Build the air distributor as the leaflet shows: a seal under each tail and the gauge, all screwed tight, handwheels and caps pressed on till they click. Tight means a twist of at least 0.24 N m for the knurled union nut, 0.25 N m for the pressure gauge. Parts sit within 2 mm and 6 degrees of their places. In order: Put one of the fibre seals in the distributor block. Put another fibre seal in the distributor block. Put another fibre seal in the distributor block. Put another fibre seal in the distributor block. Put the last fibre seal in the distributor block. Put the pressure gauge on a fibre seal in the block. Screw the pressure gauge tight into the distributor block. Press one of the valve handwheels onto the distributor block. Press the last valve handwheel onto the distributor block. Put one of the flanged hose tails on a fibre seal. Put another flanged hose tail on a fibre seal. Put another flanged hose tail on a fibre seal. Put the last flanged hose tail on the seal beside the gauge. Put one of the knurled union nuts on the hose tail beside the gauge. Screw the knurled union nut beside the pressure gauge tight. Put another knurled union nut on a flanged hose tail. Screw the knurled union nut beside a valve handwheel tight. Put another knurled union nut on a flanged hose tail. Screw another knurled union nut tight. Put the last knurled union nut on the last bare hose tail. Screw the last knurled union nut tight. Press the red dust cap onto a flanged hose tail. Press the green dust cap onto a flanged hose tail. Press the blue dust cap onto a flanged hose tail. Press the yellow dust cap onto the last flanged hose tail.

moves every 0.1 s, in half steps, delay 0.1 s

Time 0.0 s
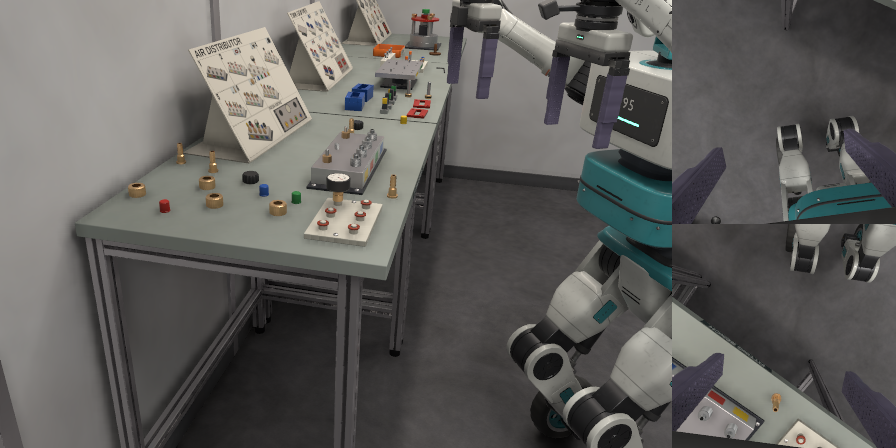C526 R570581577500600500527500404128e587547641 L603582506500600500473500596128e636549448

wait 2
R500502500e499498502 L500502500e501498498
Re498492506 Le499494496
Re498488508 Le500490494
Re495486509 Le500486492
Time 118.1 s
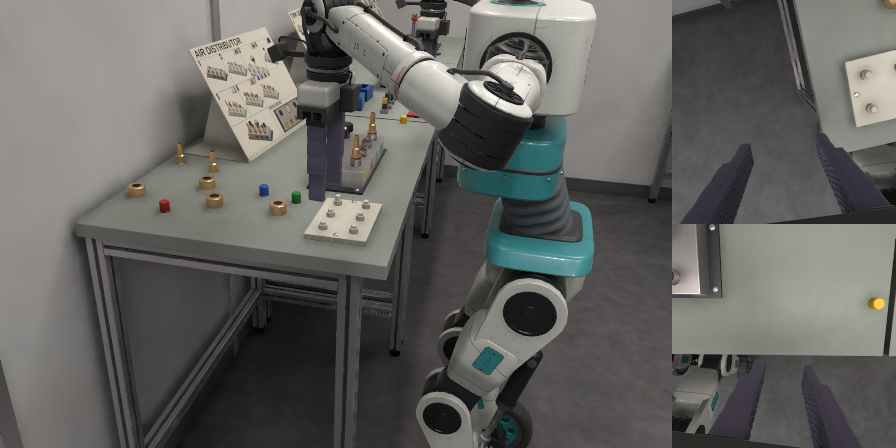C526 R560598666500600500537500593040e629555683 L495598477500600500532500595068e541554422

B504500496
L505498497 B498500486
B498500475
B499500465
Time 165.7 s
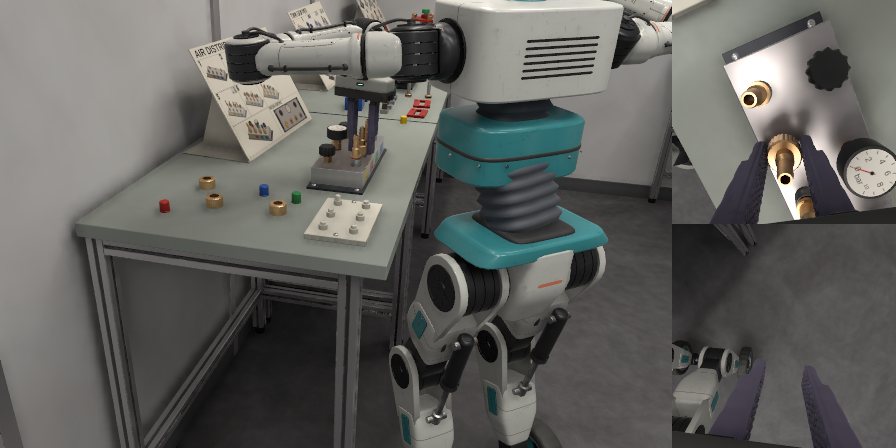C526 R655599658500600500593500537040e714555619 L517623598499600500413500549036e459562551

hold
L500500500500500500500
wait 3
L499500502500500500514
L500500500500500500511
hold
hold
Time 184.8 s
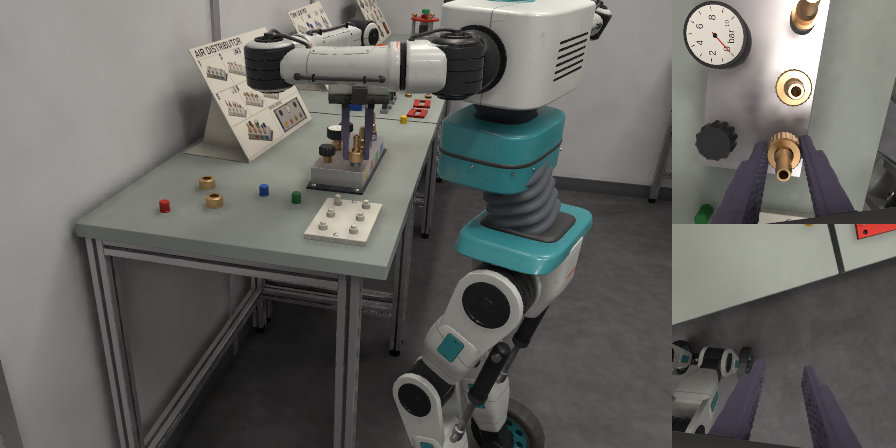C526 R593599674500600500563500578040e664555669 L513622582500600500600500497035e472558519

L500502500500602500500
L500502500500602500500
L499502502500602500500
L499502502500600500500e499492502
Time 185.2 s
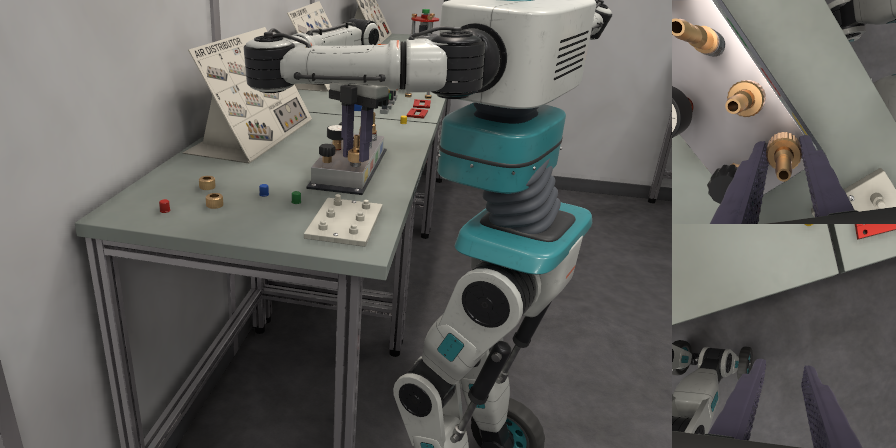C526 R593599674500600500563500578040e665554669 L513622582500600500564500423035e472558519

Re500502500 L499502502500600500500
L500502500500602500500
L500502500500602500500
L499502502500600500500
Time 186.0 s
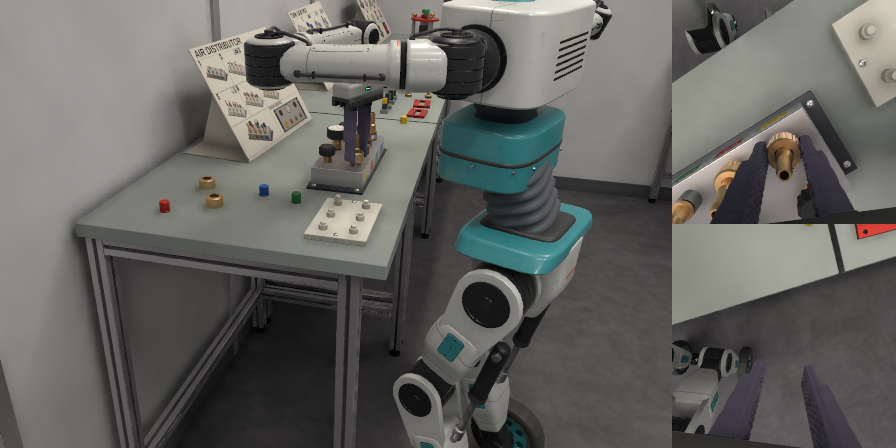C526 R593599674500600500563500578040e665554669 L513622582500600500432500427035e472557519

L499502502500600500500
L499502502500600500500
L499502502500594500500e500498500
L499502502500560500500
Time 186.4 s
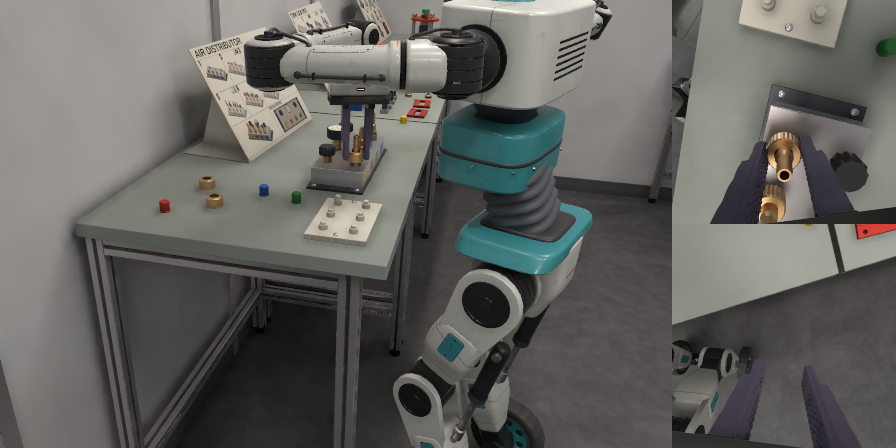C526 R593599674500600500563500578040e665554669 L513622582500600500400500495035e472557519

hold
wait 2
L500500500500500500500
hold
hold
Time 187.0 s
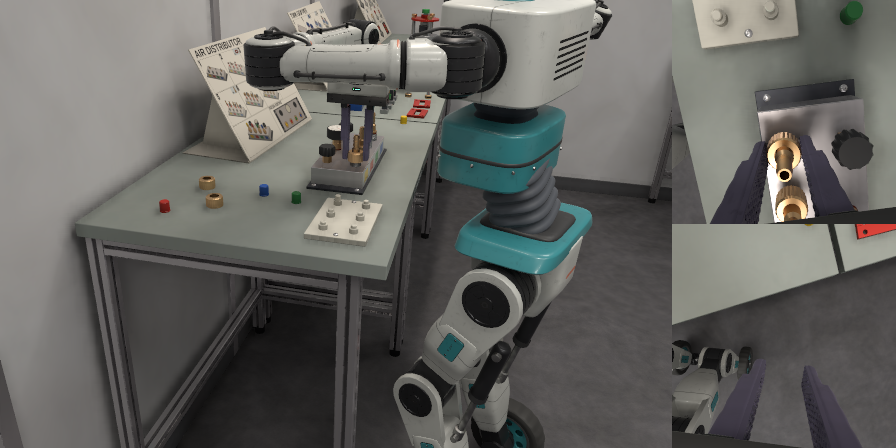C526 R593599674500600500563500578040e665554669 L513622582500600500402500522035e472557519

hold
L500500500500500500514
L500500500500500500512
hold
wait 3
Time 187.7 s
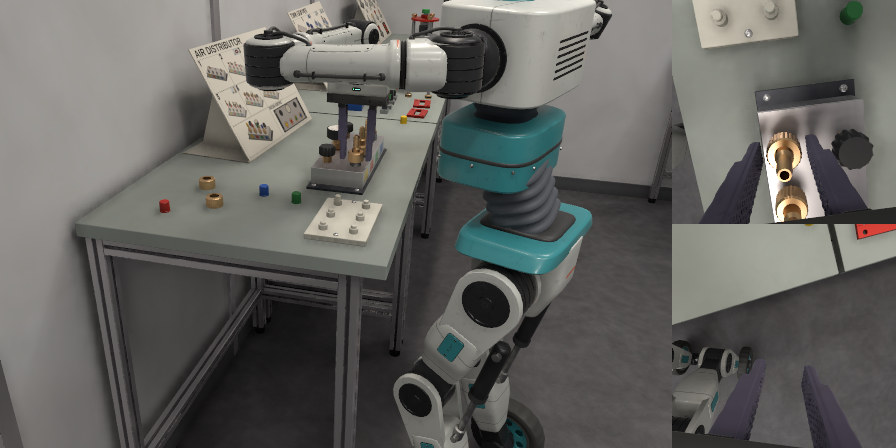C526 R593599674500600500563500578040e665554669 L513622582500600500402500522047e472557519

L500500500500482500500
L499502502500444500500
L501502502500412500500
L502502501500400500500
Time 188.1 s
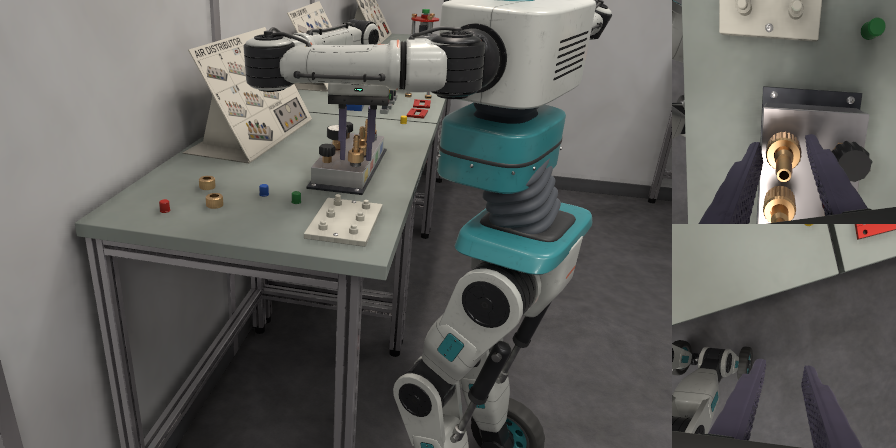C526 R593599674500600500563500578040e665554669 L513622582500600500400500493047e472557519

L500500500500398500500
L500500500500398500500e499496498
L500500500500398500500
L500500500500398500500
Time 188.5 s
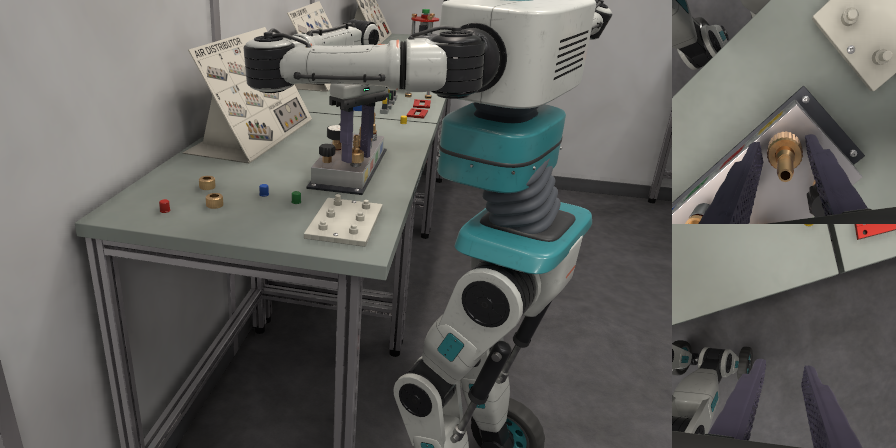C526 R593598674500600500563500578040e665554669 L513622583500600500433500425047e472558519

L500500500500398500500
L500500500500398500500
L500500500500398500500e499498498
L500500500500398500500
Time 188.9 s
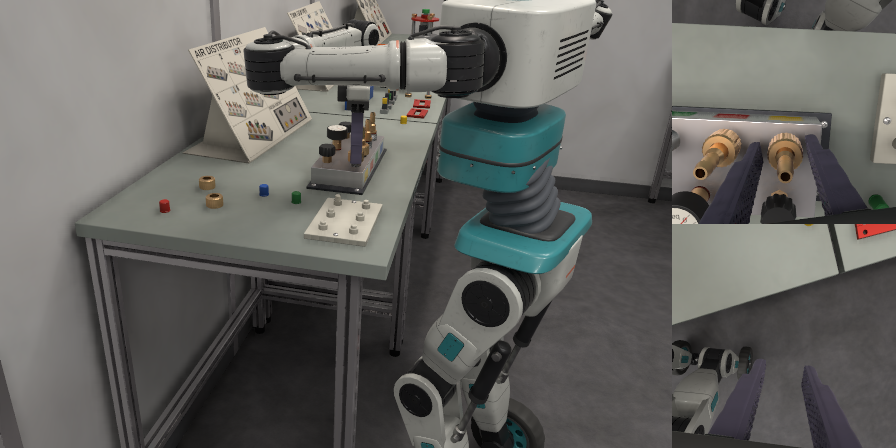C526 R593599674500600500563500578040e665554669 L513622583500600500505500400047e472559519

L498500499500398500500
L500500500500398500500
L500500500498398499500
L500500500498398499500e499498502
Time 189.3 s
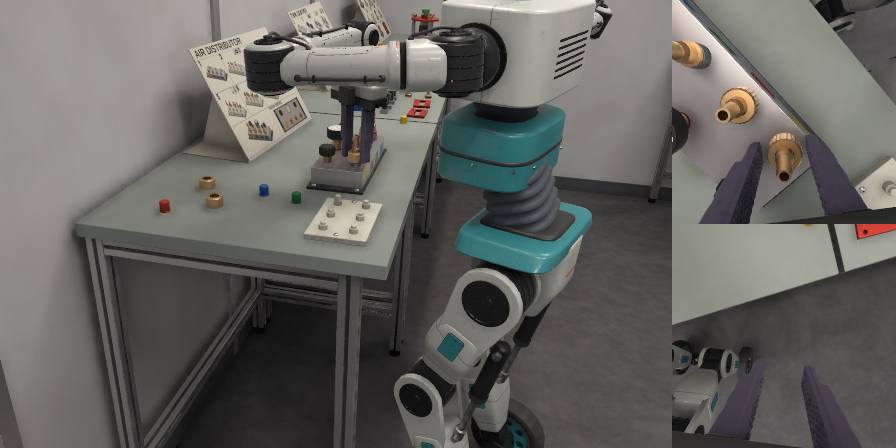C526 R593599674500600500563500578040e665554669 L513622582500600500574500432047e472559519

L500500500500398500500
L500500500500398500500
L500500500500398500500
L500500500500398500500
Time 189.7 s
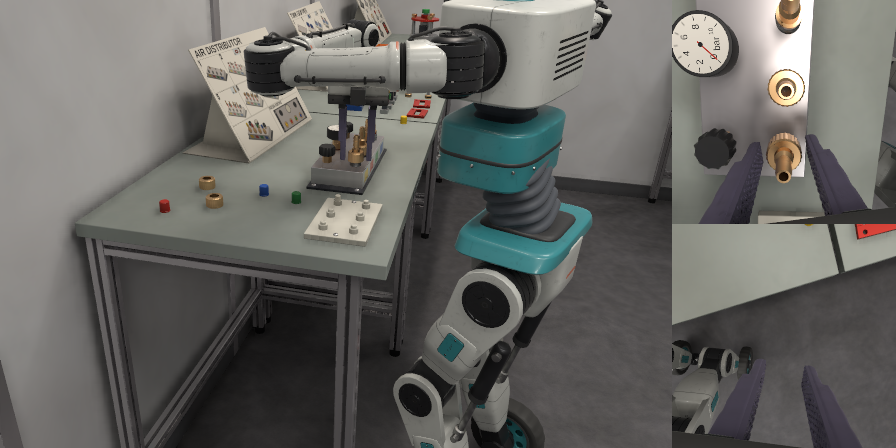C526 R593599674500600500563500578040e665554669 L513622582500600500599500513047e473560519

L502500501500400500500e500500500
L500500500500400500500
L500500500500398500500
L500500500500398500500
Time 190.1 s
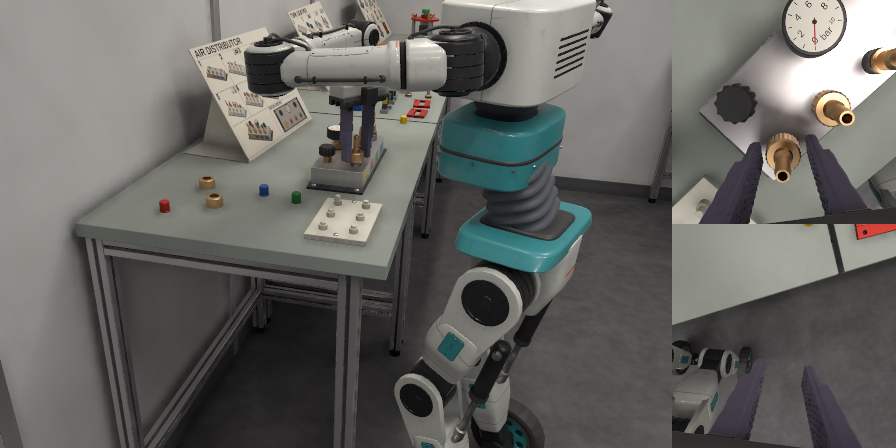C526 R593599674500600500563500578040e665553669 L513622582500600500569500572047e473560519

L500500500500398500500e499498498
L500500500500398500500
L501500498500398500500
L500500500500398500500
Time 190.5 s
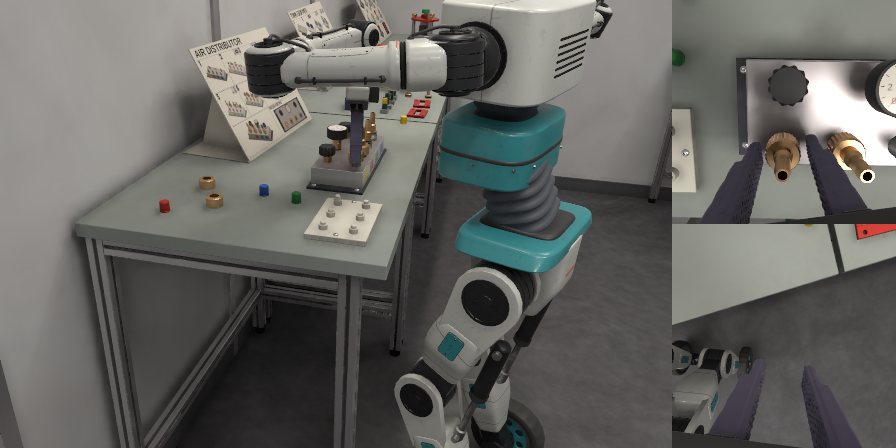C526 R593599674500600500563500578040e665553669 L513622583500600500498500600047e473560520

L500500500500414500500
L502500501500454500500
hold
L500500500
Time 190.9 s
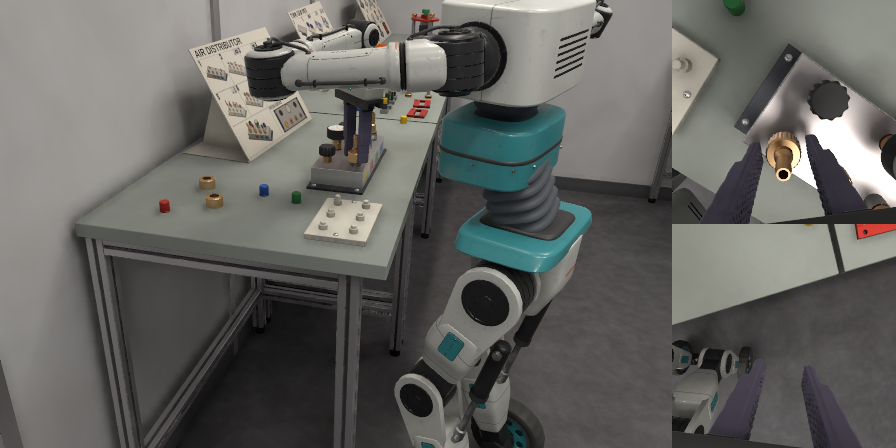C526 R593599674500600500563500578040e665554668 L513622582500600500451500587047e473562520

L500500500500500500475
hold
hold
hold
hold
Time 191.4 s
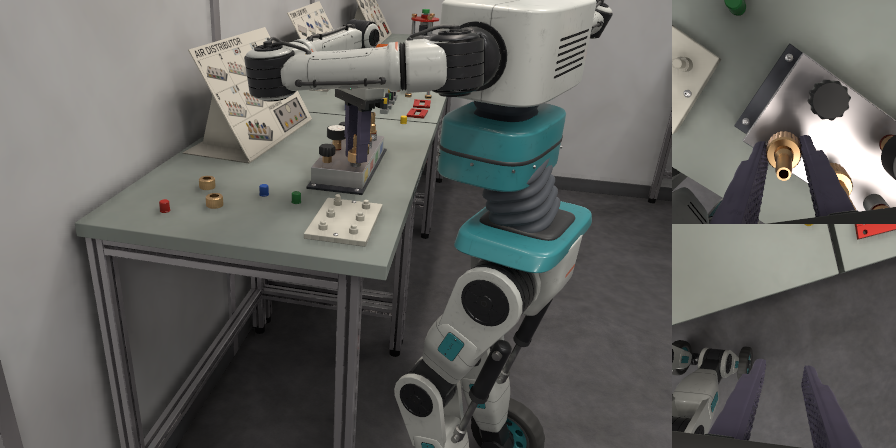C526 R593599674500600500563500578040e665554668 L513622582500600500451500587035e473562520

hold
L500500500500516500500e498490499
L500500500500556500500
L500500500500590500500
L499500502501602498500
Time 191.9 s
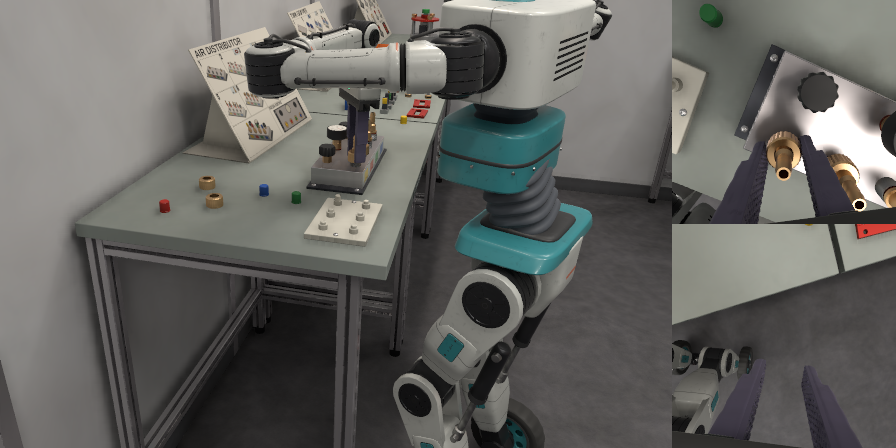C526 R593599674500600500563500578040e665554669 L513622582500600500477500597035e473560520

L499500502500602500500
L499500502500600500500
L499500502500602500500
L499500502500602500500e500494500
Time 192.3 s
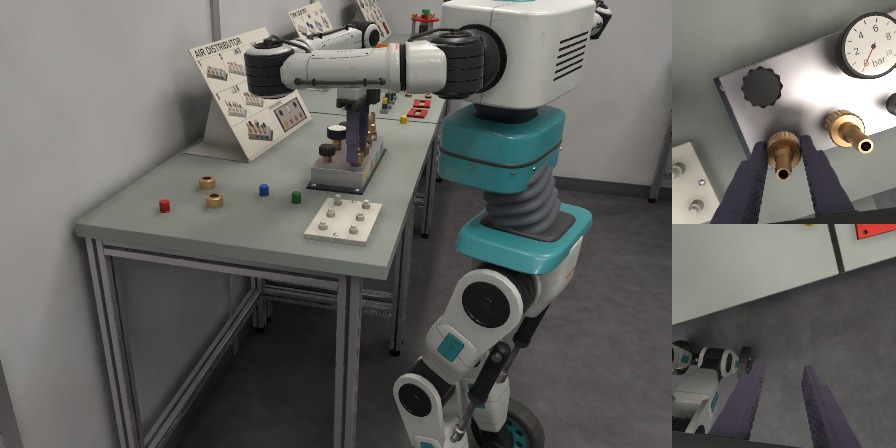C526 R593599674500600500563500578040e665554669 L513622582500600500552500586035e473560520

L499500502500602500500
L499500504500602500500
L499500504500602500500
L499500504500602500500
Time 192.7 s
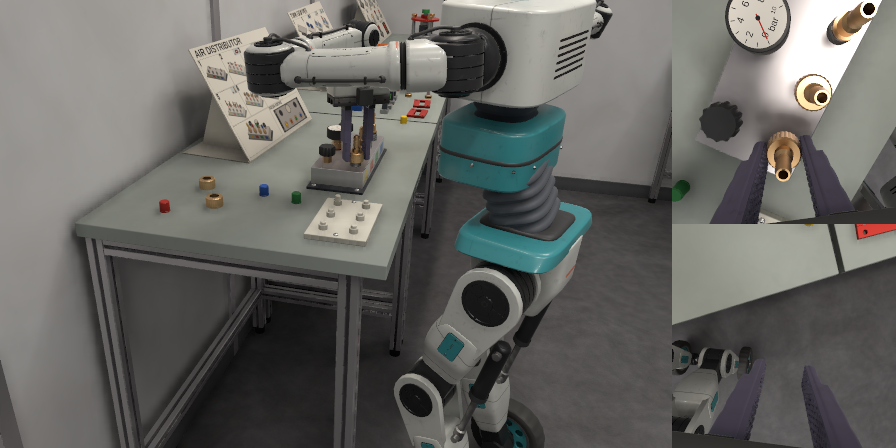C526 R593599674500600500563500578040e665554669 L513622582500600500597500525035e473560519

L501500504500602500500e498494499
L501500504500602500500
L501500504501602498500
L501500502501602498500
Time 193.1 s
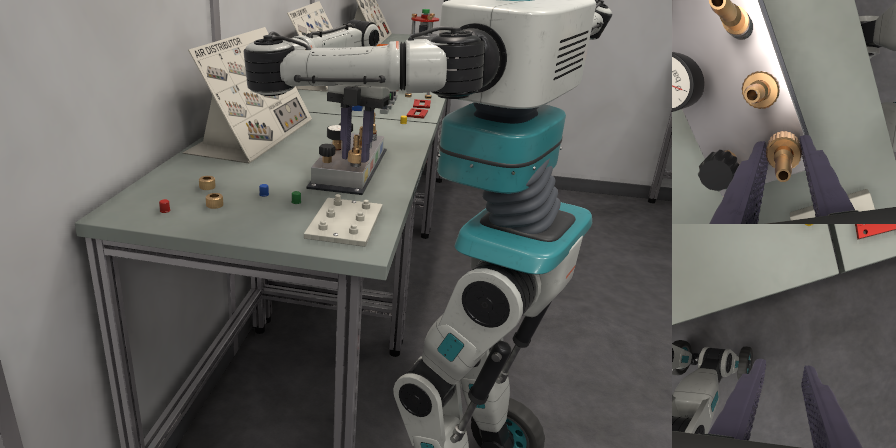C526 R593599674500600500563500578040e665554669 L513622582500600500581500441035e472559519

L501500502501602498500e500494500
L503500503501602498500
L503500503501602498500
L503500503501602498500
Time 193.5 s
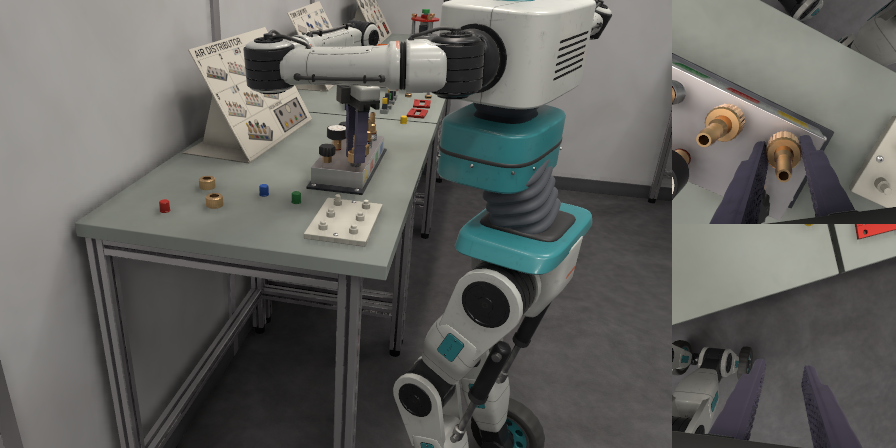C526 R593599674500600500563500578040e665554669 L513622582500600500527500404035e472558519

L503500503501602498500
L504500501500602500500e500496500
L502500501500602500500
L502500501501602498500
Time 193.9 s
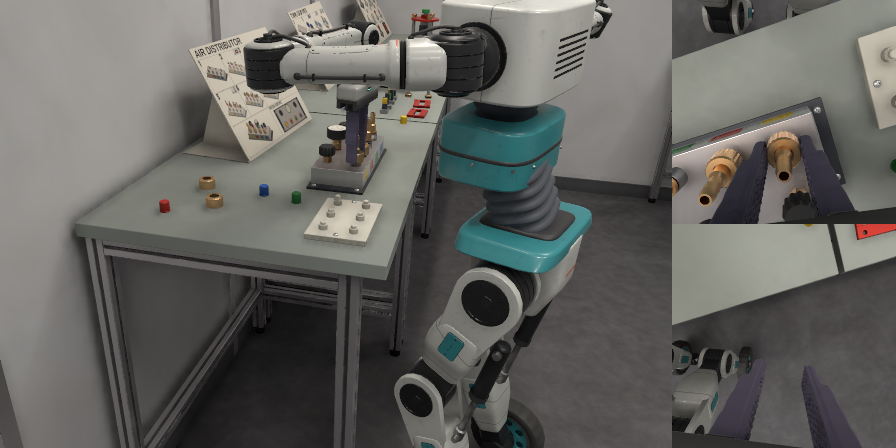C526 R593598674500600500563500578040e665554669 L513622582499600500451500413035e472558519

L502500501498602499500
L502500501498602499500
L502500501500602500500
L502500501500602500500
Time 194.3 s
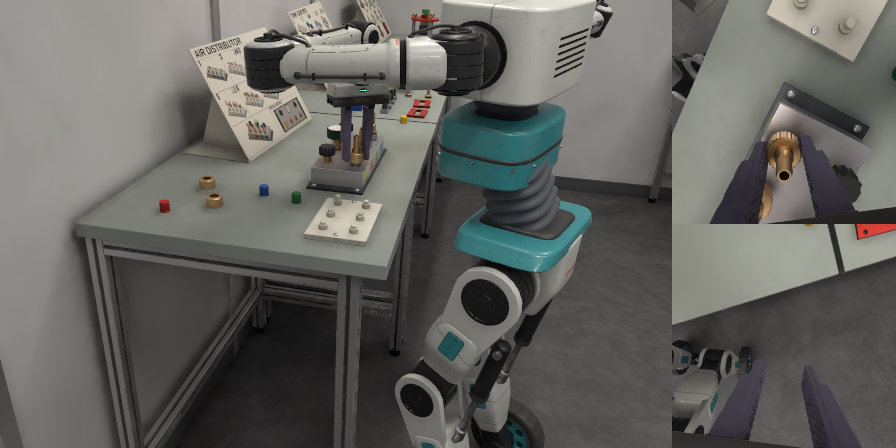C526 R593599674500600500563500578040e665553668 L513623582500600500404500472035e472558519

L502500501500586500500e499490502
L500500500500548500500
hold
hold
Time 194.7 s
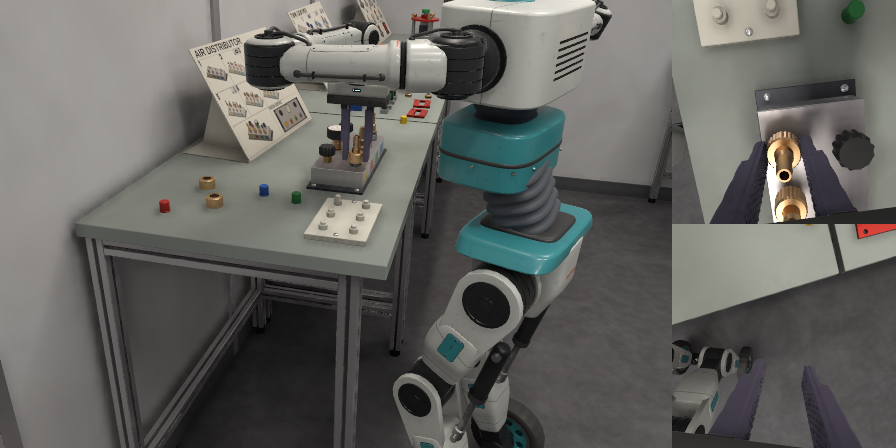C526 R593599674500600500563500578040e665555669 L513623582500600500402500522035e472557519

hold
L500500500500500500514
L500500500500500500512
hold
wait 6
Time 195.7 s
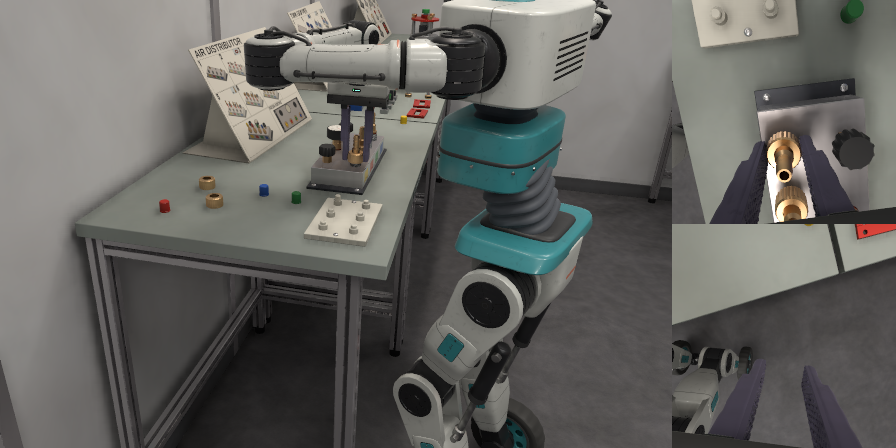C526 R593599674500600500563500578040e665554669 L513623582500600500402500522040e472557519

hold
L500500500500484500500
L500500500500444500500
L500500500500410500500
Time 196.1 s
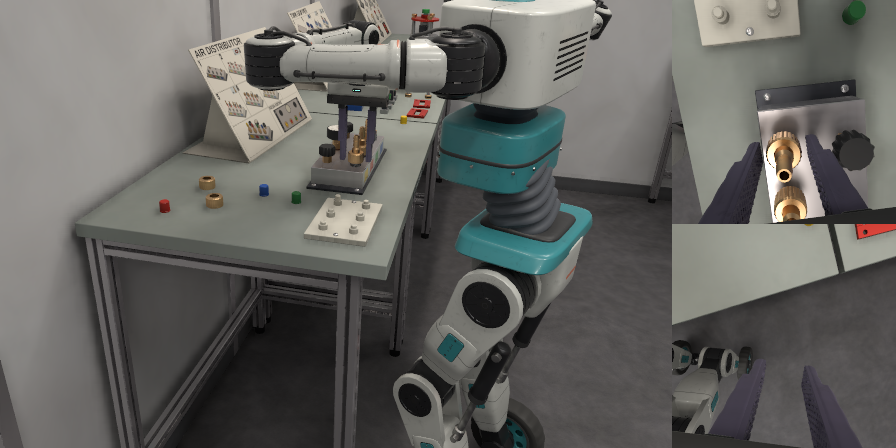C526 R593599674500600500563500578040e665554669 L513623582500600500401500517047e472557519

L500500500500400500500
L500500500500398500500
L500500500500398500500
L500500500500398500500e500498500
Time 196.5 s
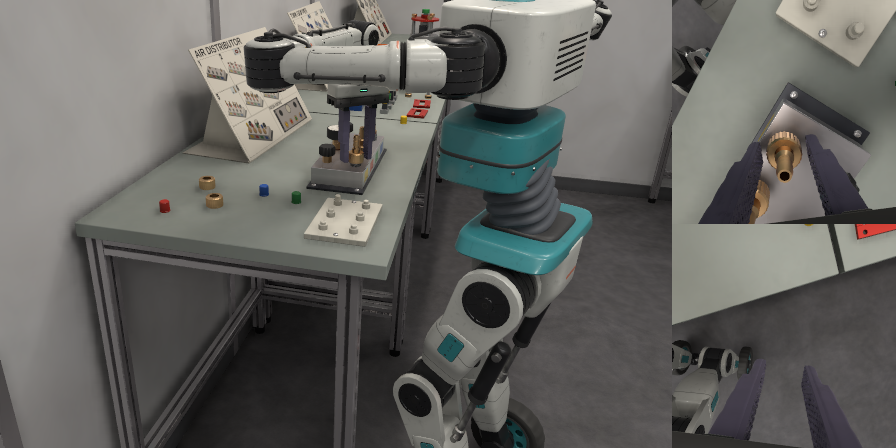C526 R593599674500600500563500578040e665554669 L513623582500600500415500448047e472558519

L500500500500398500500
L500500500500398500500
L500500500500398500500
L500500500500398500500
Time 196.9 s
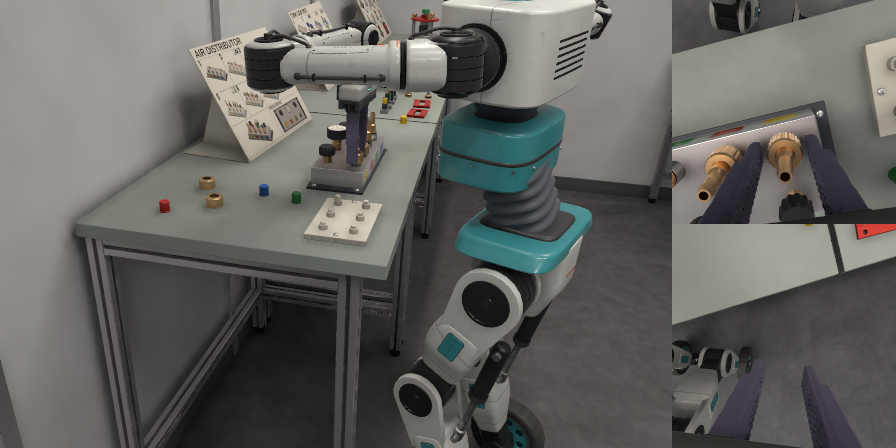C526 R593599674500600500563500578040e665554669 L513623582500600500476500403047e472558519

L500500500500398500500e500496500
L500500500500398500500
L500500500500398500500
L500500500500398500500
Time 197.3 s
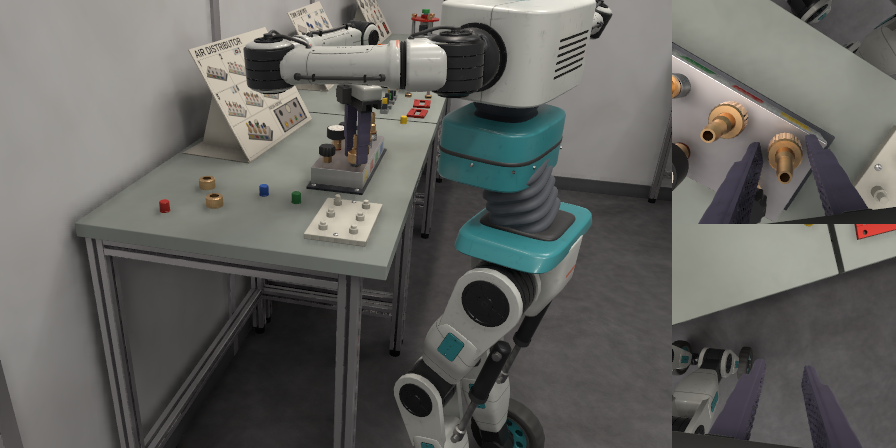C526 R593599674500600500563500578040e665554669 L513623583500600501559500420047e472559519

L500500500498398499500
L500500500498400499500e499498502
L500500500500400500500
L500500500500398500500
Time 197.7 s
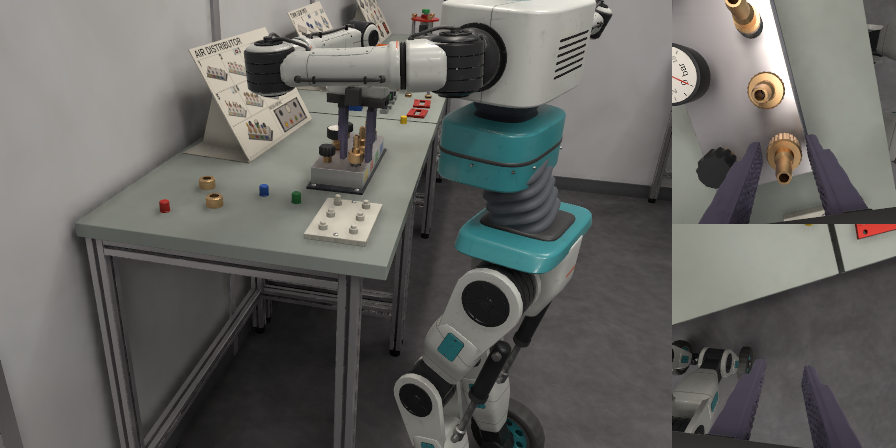C526 R593599674500600500563500578040e665554669 L513623582500600500597500474047e473559519

L500500500500398500500
L500500500500398500500
L502500501500398500500
L500500500500398500500e499498498
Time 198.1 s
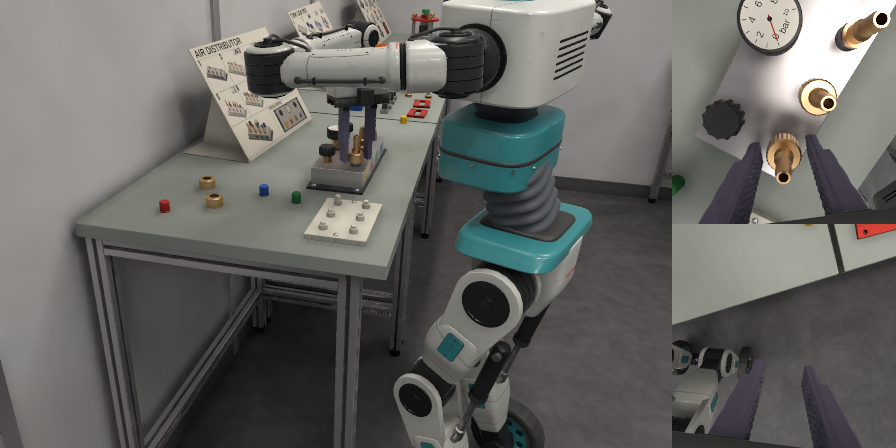C526 R593599674500600500563500578040e665554669 L513623582500600500587500550047e473560519

L500500500500398500500
L500500500500398500500
L500500500500398500500
L500500500500398500500
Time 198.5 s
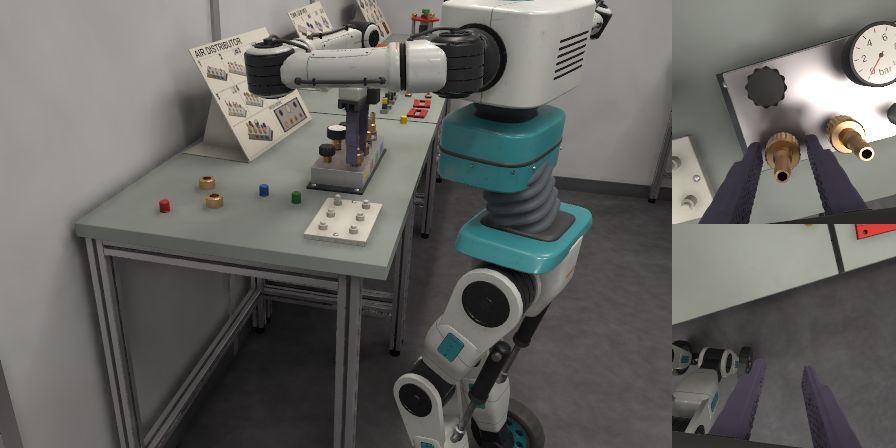C526 R593599674500600500563500578040e665554669 L513623583500600500527500596047e473561520

L500500500500398500500e499500498
L500500500500414500500
L500500500500454500500
hold
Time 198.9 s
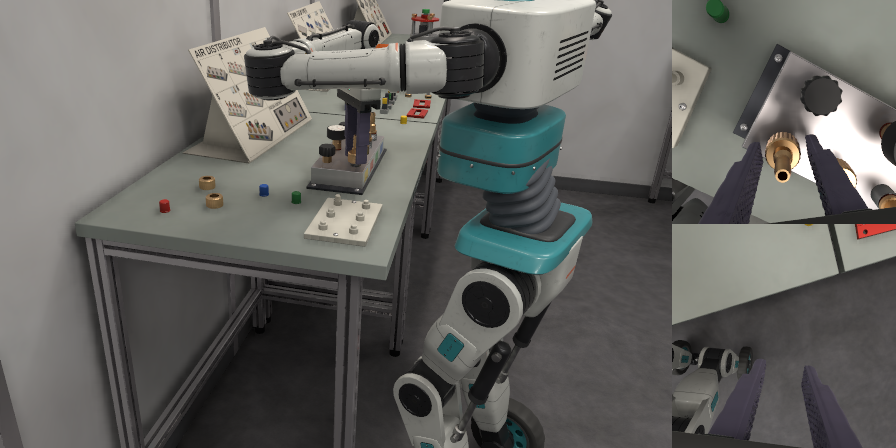C526 R593599674500600500563500578040e665554669 L513623582500600500456500590047e473561520

hold
L500500500500500500475
hold
hold
hold
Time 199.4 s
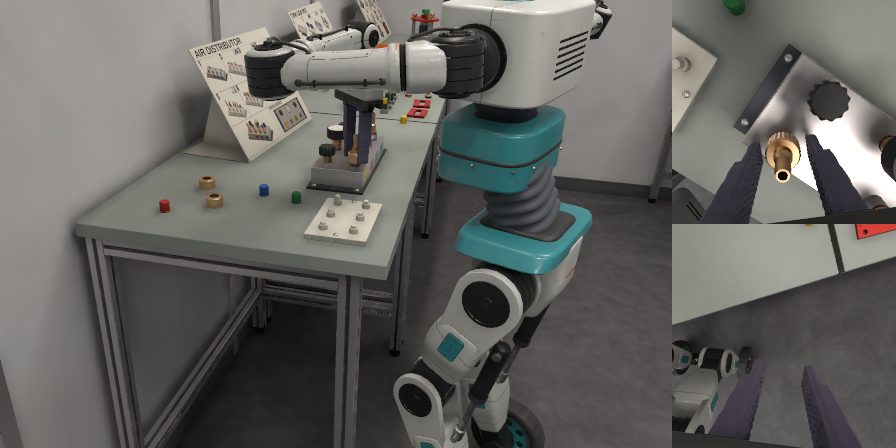C526 R593599674500600500563500578040e665554669 L513623583500600500451500587047e473561520

hold
hold
L500500500500516500500
L500500500500556500500
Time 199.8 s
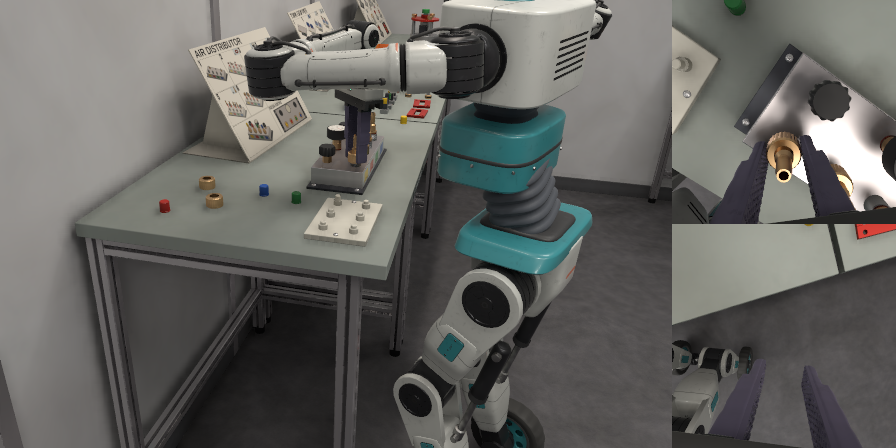C526 R593599674500600500563500578040e665554669 L513623582500600500452500588035e473561520

L499500502500590500500
L499500502500602500500
L499500502500602500500e499494498
L499500502500602500500
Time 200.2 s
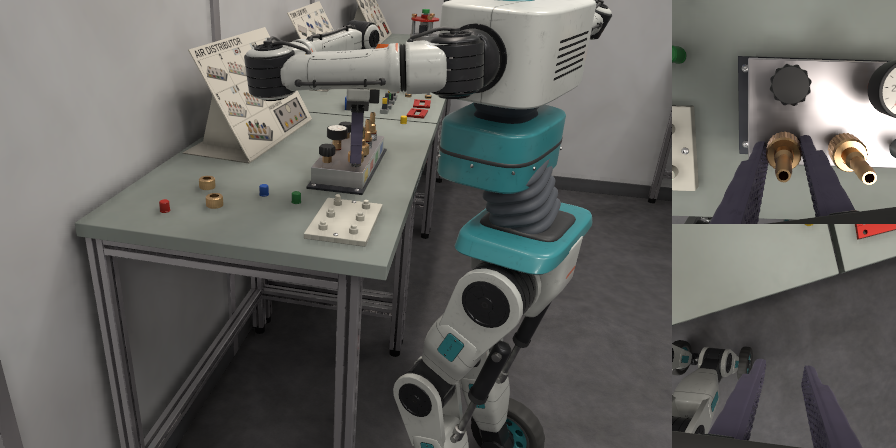C526 R593599674500600500563500578040e665554669 L513623582500600500516500599036e473561520

L499500502500602500500
L499500502501602498500
L499500502500602500500
L499500502500602500500e499492502
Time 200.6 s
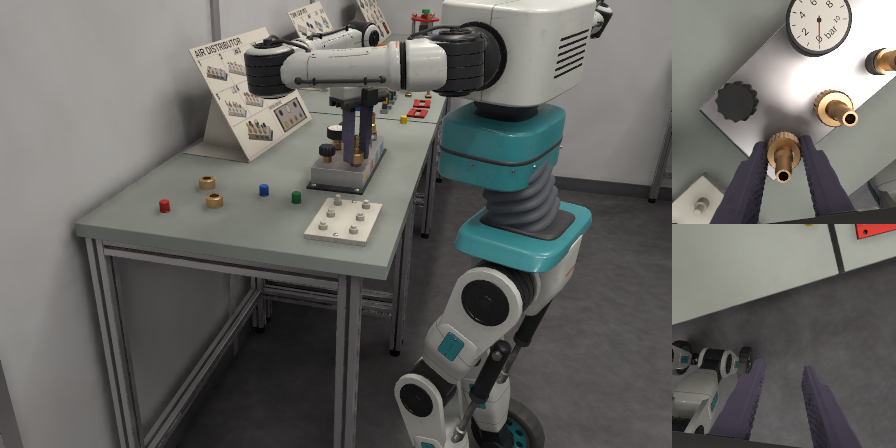C526 R593599674500600500563500578040e665554668 L513623582500600500581500559036e473560519

L499500502500602500500
L499500502500602500500
L501500502500602500500
L501500502500602500500
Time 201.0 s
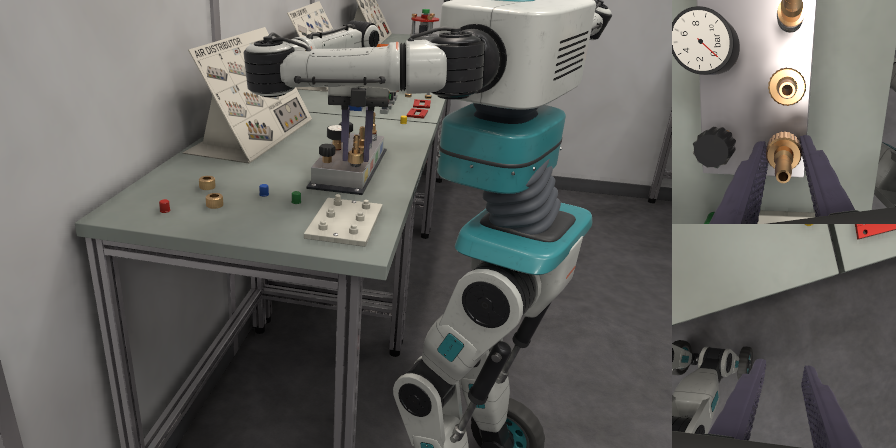C526 R593598674500600500563500578040e665554669 L513623582500600500597500476036e472560519

L501500502500602500500e500494500
L501500502500602500500
L501500502500602500500
L501500502500602500500
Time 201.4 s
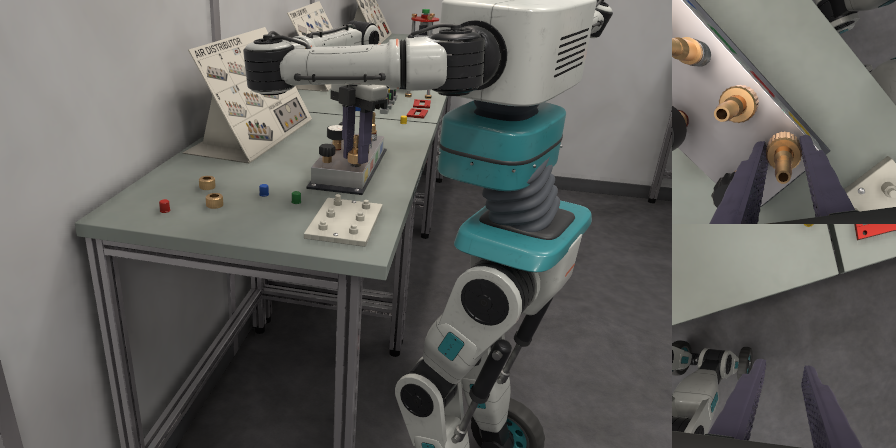C526 R593598674500600500563500578040e665553668 L513623582500600500561500420036e473559519

L501500502500602500500
L501500502500602500500
L501500502498602499500
L502500501498602499500
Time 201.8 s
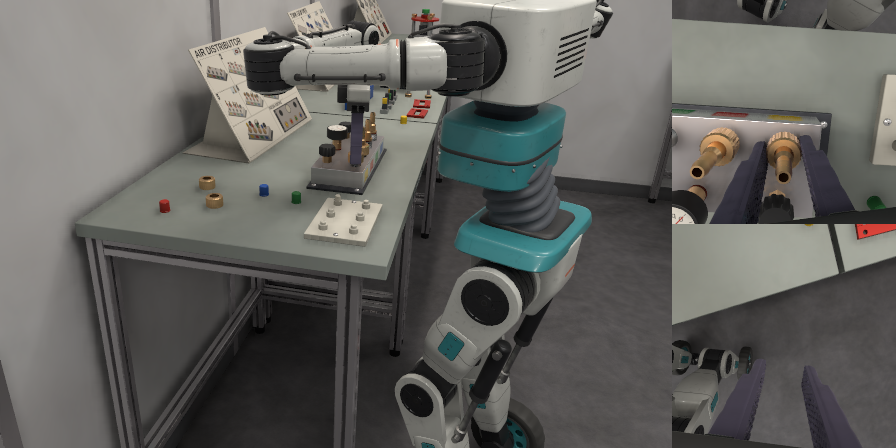C526 R593599674500600500563500578040e665553668 L513623582500600500487500401036e472559519

L502500501500602500500e501492504
L502500501500602500500
L502500501500602500500
L502500501500602500500
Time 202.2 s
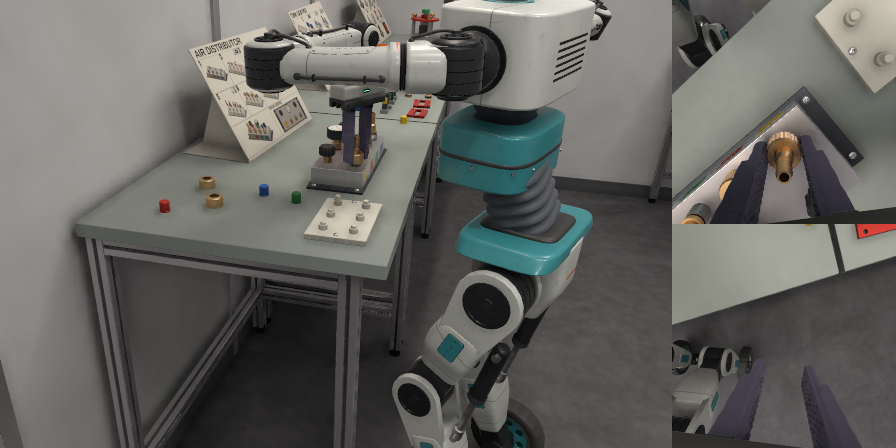C526 R593599674500600500563500578040e664555669 L513623582500600500416500446036e472558519

L502500501500602500500
L502500501500602500500e500490500
L502500501500586500500
L500500500500546500500
